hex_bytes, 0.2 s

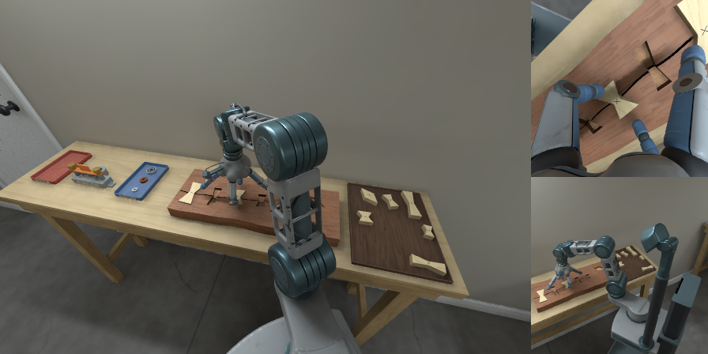R -98 570 555, -1 100 3, 8 -3 100, 74, tips 0 -47 157, 120 0 141, 0 46 157, -119 0 142. Base. Camera 648, 0 67 74, 100 0 0

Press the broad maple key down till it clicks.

8019007F680080080089A8008008008008008008008008007DD8007EA800800800
